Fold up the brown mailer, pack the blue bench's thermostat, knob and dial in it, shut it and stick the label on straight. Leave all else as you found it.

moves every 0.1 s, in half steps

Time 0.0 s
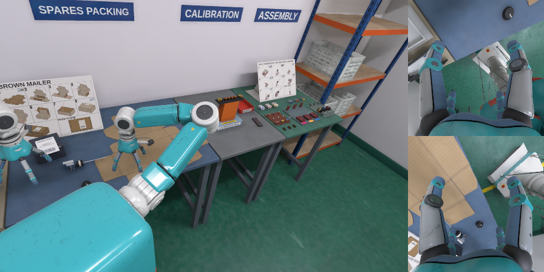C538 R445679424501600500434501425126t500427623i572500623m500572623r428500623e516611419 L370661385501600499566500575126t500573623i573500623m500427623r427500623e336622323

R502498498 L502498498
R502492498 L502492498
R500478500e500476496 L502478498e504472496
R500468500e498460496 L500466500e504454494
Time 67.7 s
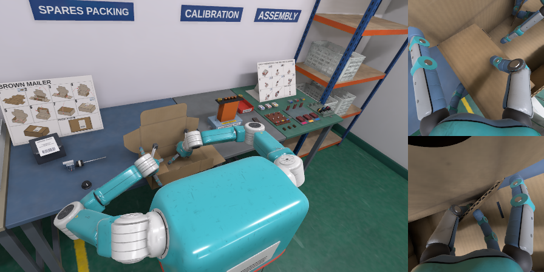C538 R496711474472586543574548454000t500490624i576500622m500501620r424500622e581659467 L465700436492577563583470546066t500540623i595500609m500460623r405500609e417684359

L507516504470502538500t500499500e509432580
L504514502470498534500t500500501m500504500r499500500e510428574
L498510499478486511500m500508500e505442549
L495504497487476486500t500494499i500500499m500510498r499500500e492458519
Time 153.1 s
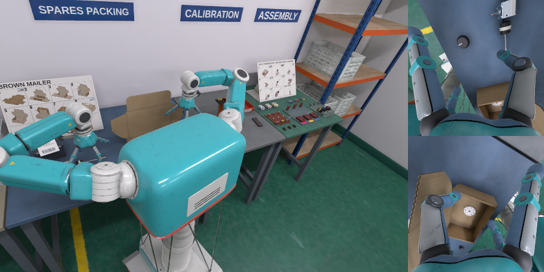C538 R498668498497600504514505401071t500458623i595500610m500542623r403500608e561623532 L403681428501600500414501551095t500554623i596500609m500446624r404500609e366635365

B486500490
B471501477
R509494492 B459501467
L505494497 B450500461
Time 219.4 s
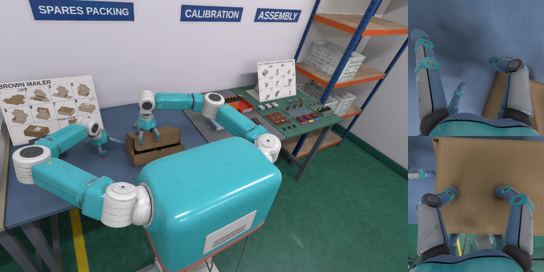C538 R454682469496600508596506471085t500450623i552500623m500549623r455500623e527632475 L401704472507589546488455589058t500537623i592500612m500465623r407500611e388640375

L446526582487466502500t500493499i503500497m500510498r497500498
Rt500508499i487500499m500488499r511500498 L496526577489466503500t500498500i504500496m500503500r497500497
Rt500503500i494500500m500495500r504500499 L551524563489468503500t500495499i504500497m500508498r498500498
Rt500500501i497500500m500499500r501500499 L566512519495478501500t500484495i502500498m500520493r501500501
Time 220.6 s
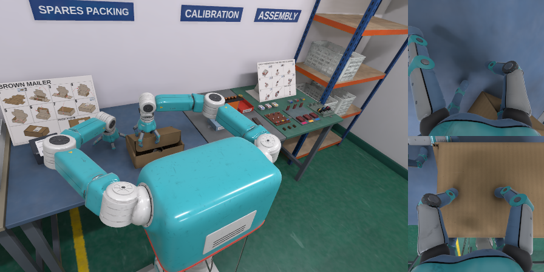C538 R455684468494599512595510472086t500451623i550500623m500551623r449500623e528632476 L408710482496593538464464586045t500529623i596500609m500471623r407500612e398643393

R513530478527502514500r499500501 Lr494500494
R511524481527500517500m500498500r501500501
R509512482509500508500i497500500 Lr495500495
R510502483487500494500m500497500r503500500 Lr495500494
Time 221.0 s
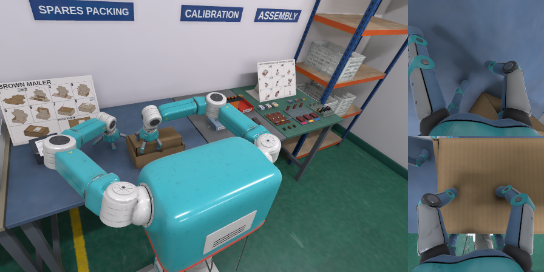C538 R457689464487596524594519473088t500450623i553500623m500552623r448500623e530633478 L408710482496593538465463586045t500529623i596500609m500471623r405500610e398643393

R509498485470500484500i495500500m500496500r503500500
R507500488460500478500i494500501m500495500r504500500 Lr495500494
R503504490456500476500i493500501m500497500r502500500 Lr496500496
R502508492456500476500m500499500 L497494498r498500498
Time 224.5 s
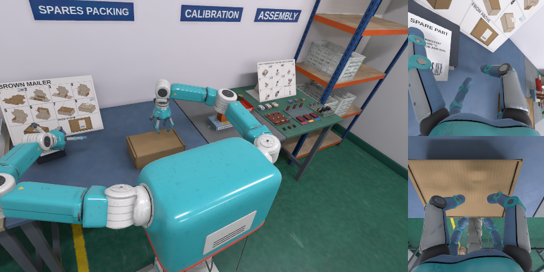C538 R471676485500600499596500471055t500465623i536500623m500534622r466500623e543630486 L362686453495557582487418556020t500518621i595500609m500484621r407500611e382638341

R532474552512500507500 L454502452536512510500
R530474551512500507500 L458508446534510509500i501500499r496500496
R533472557513500506500 L461516437532510510500i503500497r498500498
R535468566515500507500 L460524427532510510500i503500497r498500498
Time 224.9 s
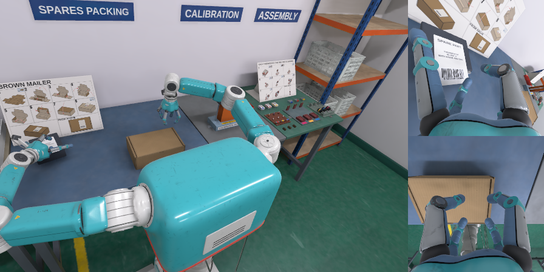C538 R478671497495600509596507471055t500466623i535500623m500534623r466500623e552627489 L352687442499534594497406534027t500521623i594500611m500480623r407500612e385658328

R528474547510500506500 L461530418522506506500i503500497r498500498
R512486519505500503500 L463530417510502503500i502500498r496500496
R503496502 L476520443i502500498
L489510475
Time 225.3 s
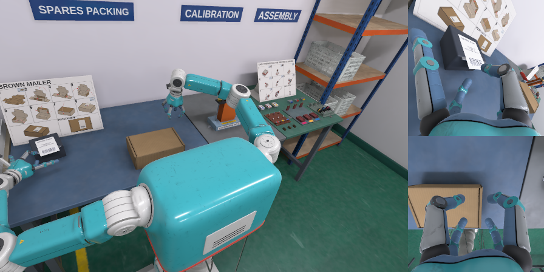C538 R482667504492599514595511472055t500466623i534500623m500534623r466500623e557625491 L345693427501524597500403524028t500521623i594500611m500479623r408500613e391670320

Li502500498
Li502500498
hold
Li502500498
Li502500498
Li504500496
L501496498
L502496497
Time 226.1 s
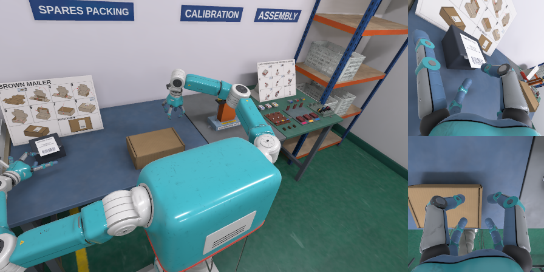C538 R482668504493599514595511472055t500466623i534500623m500534623r466500623e557625491 L344694425501524597500403524028t500521623i592500612m500479623r408500612e391670320

hold
hold
hold
L507518527
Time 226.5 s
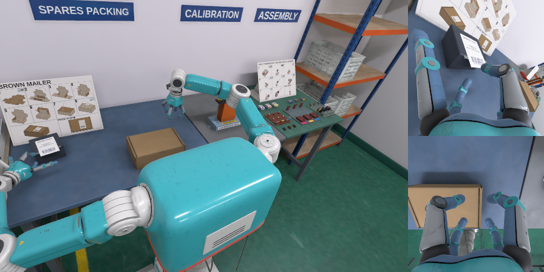C538 R482668504493599514595511472055t500466623i534500623m500534623r466500623e557625491 L344694426501524597500403524028t500521623i592500612m500479623r408500612e391670319

L513538557
L511530560
L504506547t500495500m500504500
L502496532m500505500
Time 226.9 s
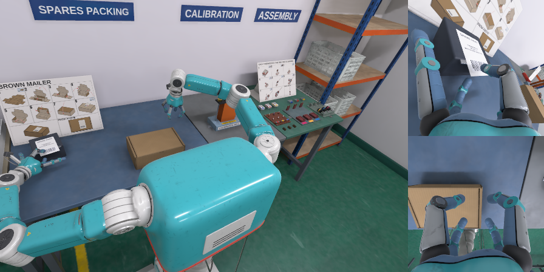C538 R482668504493599514595511472055t500466623i534500623m500534623r466500623e557625491 L346699438501524597500403524025t500519623i592500612m500480623r408500612e390675329

L501496522t500495500
L502498513t500495500m500505500
Lt500495500m500505500
Lt500495500m500505500
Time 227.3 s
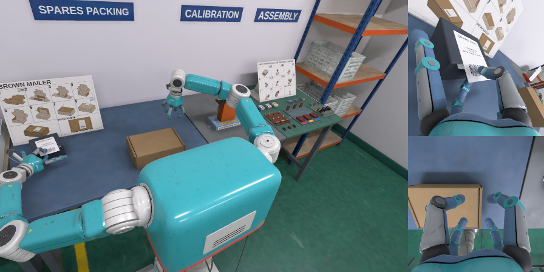C538 R482668504493599514595511472055t500466623i534500623m500534623r466500623e557625491 L346699440501524597500403524013t500513623i592500612m500486623r408500612e390675332

Lt500495500m500505500
Lt500495500m500505500
Lt500495500m500506500
Lt500495500m500506500
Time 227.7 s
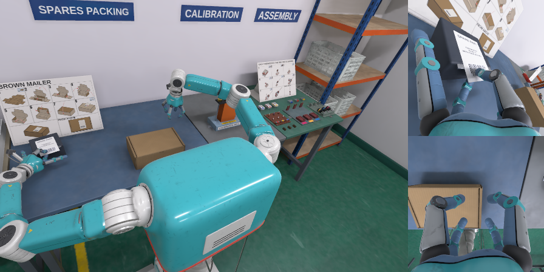C538 R482668504493599514595511472055t500466623i534500623m500534623r466500623e557625491 L346699440501524597500403524002t500507623i592500612m500491624r408500612e390675332

Lt500495500m500506500
Lt500498499m500503498
Lt500495496i503500498m500507495r497500497
L500498500t500492494i499500500m500512492r500500499
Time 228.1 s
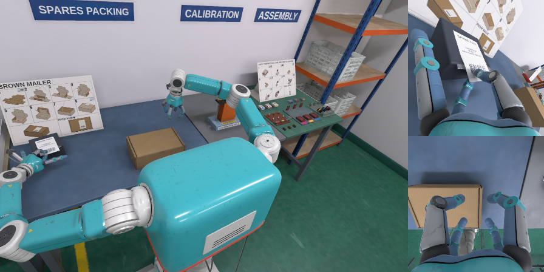C538 R482668504493599514595511472055t500466623i534500623m500534623r466500623e557625491 L346699440501524597500403524000t500505623i593500612m500494623r408500612e390675332

Lt500491494i497500503m500513491r503500502
L499496497i495500504m500512492r504500503
L500486496i495500504r503500502
L501472491i494500504m500511493r502500501
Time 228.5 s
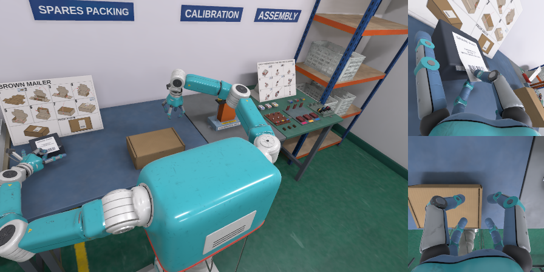C538 R482668504493599514595511472055t500466623i534500623m500534623r466500623e557625491 L346698440501524597500403524000t500505622i588500615m500495622r415500618e390674332

L501452487
L501434479i496500503
L502424466i495500503e489444461
L501426456500502500500r497500498
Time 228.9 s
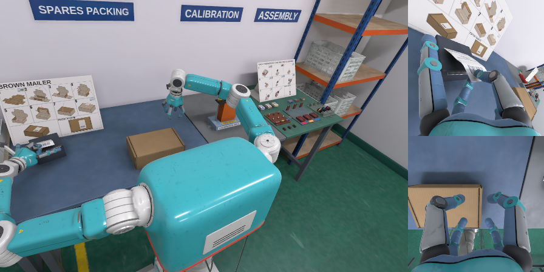C538 R482668504493599514595511472055t500466623i534500623m500534623r466500623e557625491 L346684435501525597500403525000t500504622i583500619m500495622r419500620e388665326

L501450468i499500501
Li499500500m500510494
L501496498
Li500500499
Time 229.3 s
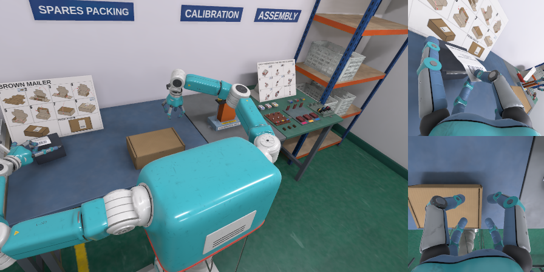C538 R482668504493599514595511472055t500466623i534500623m500534623r466500623e557625491 L346680432501525597500403525000t500504622i580500620m500495622r419500620e387661322

L509496501i498500501
L543492514i496500502
L581490528
L600488532501502498500
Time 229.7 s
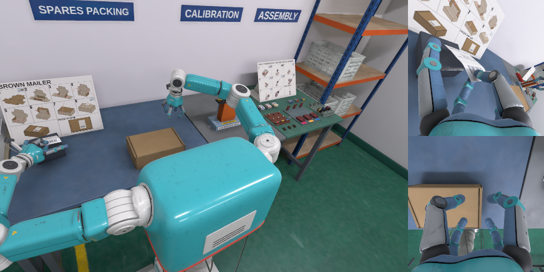C538 R482668504493599514595511472055t500466623i534500623m500534623r466500623e557625491 L358679436502525597500403525000t500504622i578500621m500495622r418500620e387658320

L601486533500504496500
L599486534500504493500
L600486535501504491500
L600486535501506491500
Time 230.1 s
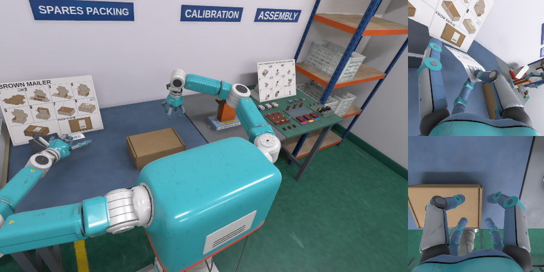C538 R482668504493599514595511472055t500466623i534500623m500534623r466500623e557625491 L380677444506524597495403524000t500504622i577500621m500495622r418500620e386649321

L601486533501506491500
L600488532501506491500
L600492532501506491500
L601496530500506493500
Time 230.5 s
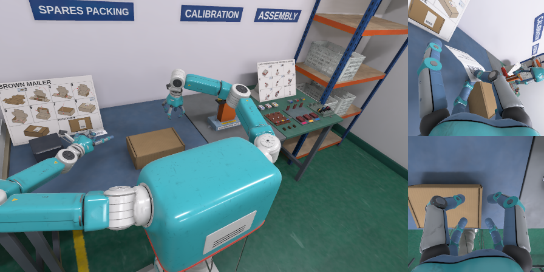C538 R482668504493599514595511472055t500466623i534500623m500534623r466500623e557625491 L402675452511523597490403524000t500504622i577500621m500495622r418500619e383639331

L602498529500506493500
L602500529501506491500
L601500530501506491500
L601498530500506493500
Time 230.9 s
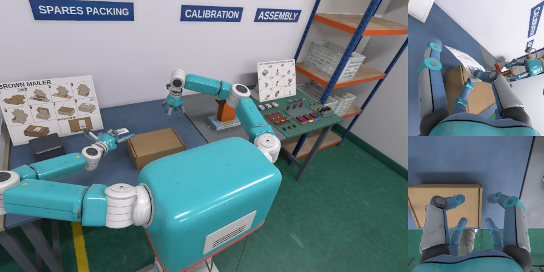C538 R482668504493599514595511472055t500466623i534500623m500534623r466500623e557625491 L424675459517522596485404524000t500504622i577500621m500495622r418500619e382638346

L603496531500506493500
L603496531501504491500
R495498497 L602498529500504493500
R464498486503500502500 L602498529
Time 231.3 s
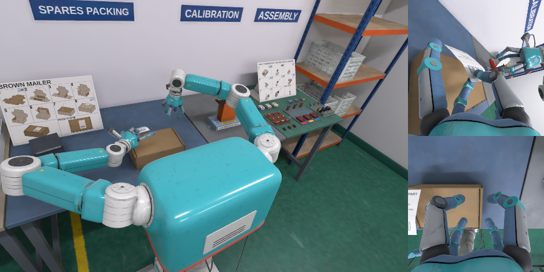C538 R480668503492599514595511472055t500466623i534500623m500534623r466500623e556625491 L447675466521521595481405525000t500504622i577500621m500495622r418500619e384642365

R431500475505500503500 L602500529501502498500
R418502469505500503500 L599510522
R423502470505500503500 L589520514
R453498481 L557514506
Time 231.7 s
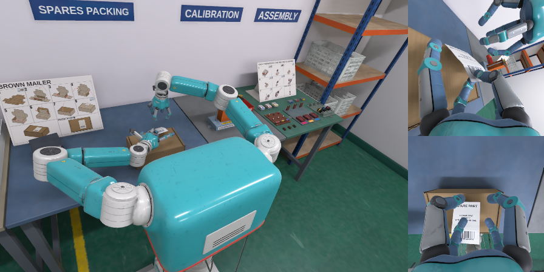C538 R464669498490598517595514472055t500466623i534500623m500534623r466500623e541625484 L467678470522521595481405525000t500504622i577500621m500495622r418500619e393649384

R484498492 L521504501
R497496498502500501500
hold
hold
